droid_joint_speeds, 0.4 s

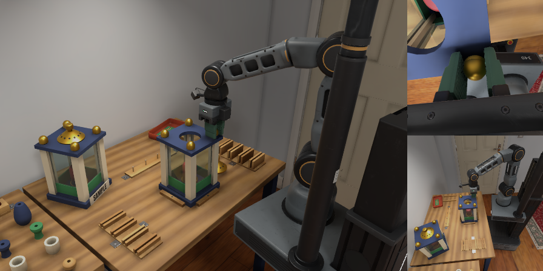R joints -25 -6 121 0 66 -166, 351 140 999, 0 0 -100, 19 -98 0, 25. Torso joints 414. Base. Camera -392 776 1516, 69 -55 -48, -61 -79 2

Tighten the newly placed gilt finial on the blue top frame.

[0.00, 0.00, 0.00, 0.00, 0.00, 1.37, 1.00, 0.000, 0.000, 0.000, 0.000]
